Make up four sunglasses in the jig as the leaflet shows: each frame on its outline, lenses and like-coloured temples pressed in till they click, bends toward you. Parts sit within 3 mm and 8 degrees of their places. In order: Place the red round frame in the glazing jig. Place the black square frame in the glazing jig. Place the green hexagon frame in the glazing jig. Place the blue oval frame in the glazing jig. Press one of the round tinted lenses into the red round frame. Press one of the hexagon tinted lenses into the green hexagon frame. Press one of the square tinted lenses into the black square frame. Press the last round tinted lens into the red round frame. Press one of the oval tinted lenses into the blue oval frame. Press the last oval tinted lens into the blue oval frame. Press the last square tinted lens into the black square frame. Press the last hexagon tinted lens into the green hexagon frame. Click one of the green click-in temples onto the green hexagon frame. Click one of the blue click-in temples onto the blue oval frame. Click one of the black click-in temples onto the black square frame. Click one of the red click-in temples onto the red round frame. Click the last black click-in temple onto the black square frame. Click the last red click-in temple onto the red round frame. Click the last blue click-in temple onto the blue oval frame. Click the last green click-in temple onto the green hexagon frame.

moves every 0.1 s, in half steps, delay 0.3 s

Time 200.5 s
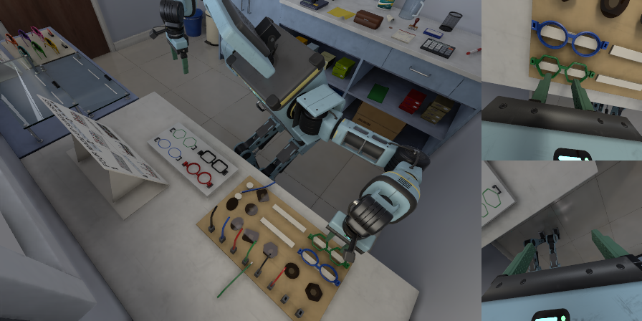C553 R444649491500600500448500586110e466595565 L583682309499600500426500567040e639644361

L496534501499502498500
L497540499
L497538499
L499532498
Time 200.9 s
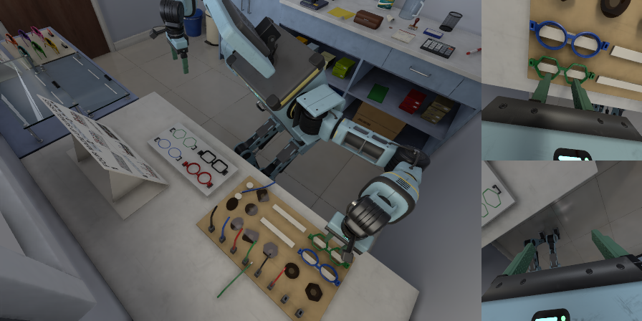C553 R444649491500600500448500586110e466594565 L583684309499600499426500567040e639644361

L500524500
L500514500
hold
hold
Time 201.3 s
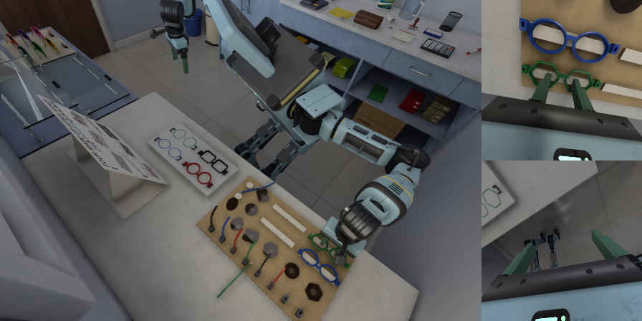C553 R444649491500600500448500586110e466595565 L582692309500600499426501568040e640643361

L500498500500500500481
hold
hold
hold
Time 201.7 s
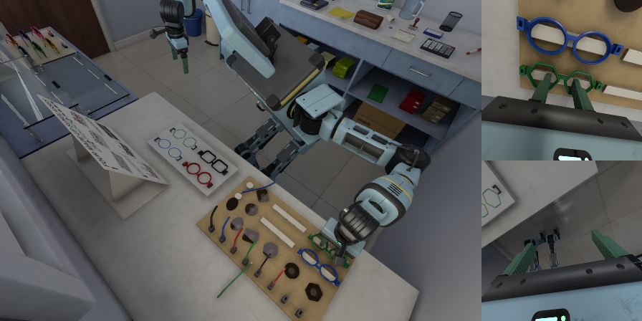C553 R444649491500600500448500586110e466594565 L582694309500600499426501568039e640643361

hold
L500500500500500500493
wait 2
L500482500500500500505
L498460501e498506497
L491446508
L479444519
